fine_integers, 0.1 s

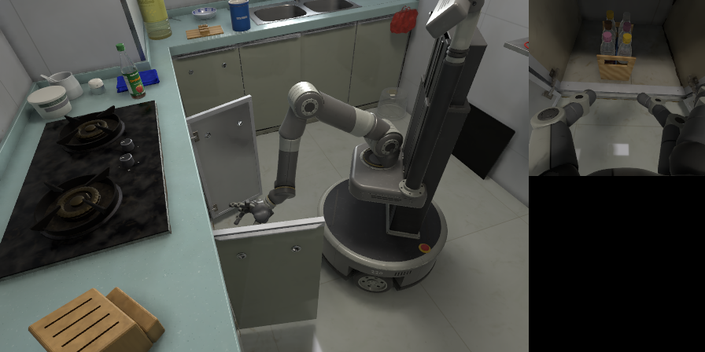R 600 306 362, 65 40 -64, 53 -85 2, 70, tips 0 -48 176, 30 125 157, 0 46 178, -30 125 157. Base. Camera 184 1097 1480, 24 -69 -68, -96 -26 -8
59985,30591,36244,-25534,-7476,-12015,7026,0,-4779,17613,3034,12474,15669,0,4578,17839,-3035,12459,15714,0,0,0

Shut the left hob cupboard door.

60014,30603,36243,-25529,-7476,-12019,6530,0,-4279,17713,3034,11974,16169,0,4378,17939,-3034,11959,16114,-3,0,-2
